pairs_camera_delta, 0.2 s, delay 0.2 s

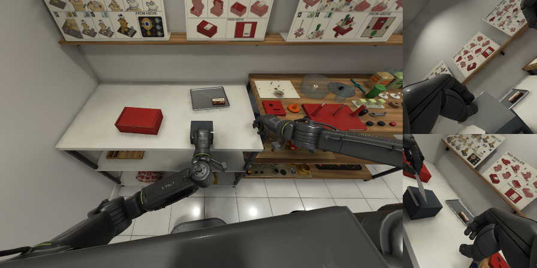R 238 -20 600, -13 33 94, -39 -89 26, 17, tips 12 25 104, 18 54 105, 3 54 105, -11 55 103, -23 57 92. L 18 -7 600, 1 -24 97, 0 97 24, 0, tips 13 -35 103, 18 -43 105, 4 -44 105, -11 -40 102, -23 -41 92. Base. Head -8 54. Camera 1443, 0 -59 -81

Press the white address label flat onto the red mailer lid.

R: position x=+1 y=+1 z=-1 rotation rx=+0.1 ry=-0.1 rz=+0.0 thumb thumb_x=+0 thumb_y=-1 thumb_z=-1 index index_x=+0 index_y=+0 index_z=+0 middle middle_x=+0 middle_y=+0 middle_z=+0 ring ring_x=+0 ring_y=+0 ring_z=+0 little little_x=+0 little_y=-1 little_z=+0 | L: position x=+1 y=+0 z=-1 rotation rx=+0.1 ry=+0.0 rz=+0.0 thumb thumb_x=+1 thumb_y=-6 thumb_z=-2 index index_x=-1 index_y=+6 index_z=-3 middle middle_x=-1 middle_y=+2 middle_z=-1 ring ring_x=+0 ring_y=+0 ring_z=+0 little little_x=+0 little_y=+0 little_z=+0 | base forward=+5 left=+5 turn_left=+0.0 | head pan=+0.1 tilt=+0.0
